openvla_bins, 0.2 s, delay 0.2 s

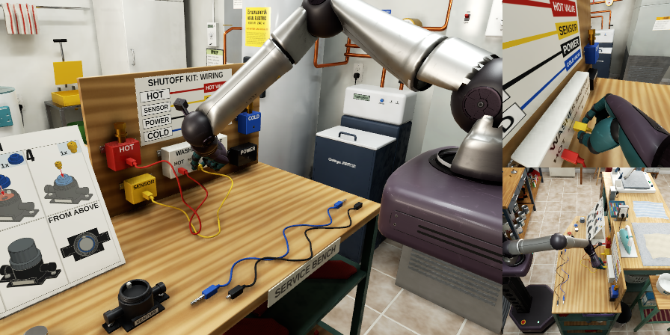R -144 -7 1004, -49 56 67, 68 -23 69, 6, tips 15 33 124, 16 62 126, 7 45 63, -10 43 56, -22 42 51. Base. Camera 467, 2 -93 -37

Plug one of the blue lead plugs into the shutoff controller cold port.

142 118 101 128 120 124 41 129 129 128 128 127 128 127 128 133 128 128 132 129 127 130 128 128 128
